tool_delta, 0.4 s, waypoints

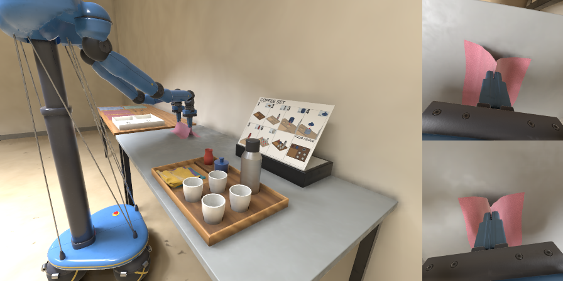R -153 342 1462, 0 100 -1, -86 0 -51, 2. L -265 342 1654, 1 100 1, 86 -1 51, 2. Base. Camera 1233, 1 30 96, 100 -2 0

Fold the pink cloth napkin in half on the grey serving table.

R500501464500500500498 L500500464500500500498 B500500500
